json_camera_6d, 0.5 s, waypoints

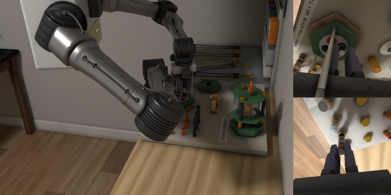R 34 54 1210, 5 87 48, 90 17 -41, 13. L 155 -46 1364, 6 88 47, 98 -13 12, 17. Base. Camera 728, -6 -87 -48
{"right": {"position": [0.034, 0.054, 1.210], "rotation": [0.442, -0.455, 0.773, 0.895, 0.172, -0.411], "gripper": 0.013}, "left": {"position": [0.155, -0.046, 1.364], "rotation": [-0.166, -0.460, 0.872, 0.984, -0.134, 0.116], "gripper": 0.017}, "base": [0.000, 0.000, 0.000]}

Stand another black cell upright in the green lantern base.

{"right": {"position": [0.068, -0.045, 1.214], "rotation": [0.531, -0.438, 0.726, 0.846, 0.217, -0.488], "gripper": 0.000}, "left": {"position": [0.146, -0.153, 1.326], "rotation": [-0.148, -0.461, 0.875, 0.987, -0.127, 0.100], "gripper": 0.017}, "base": [0.000, 0.000, 0.000]}
